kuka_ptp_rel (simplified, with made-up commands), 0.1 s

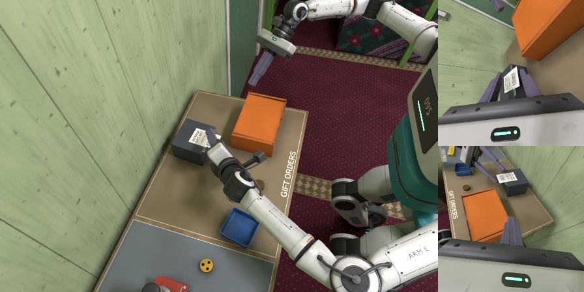R joints 84 59 -78 92 -72 55 -26, 592 -198 130, 40 60 -69, 81 -58 -2, 0. L joints 72 36 -76 74 -59 33 -114, 668 43 94, 44 -80 -41, -57 10 -82, 52. Torso joints 264. Base. Camera 494 585 842, 17 -56 -81, -97 -23 -4

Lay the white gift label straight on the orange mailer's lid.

L: PTP_REL {A1 -0.01, A2 -0.07, A3 -0.06, A4 0.00, A5 -0.04, A6 -0.08, A7 0.04}
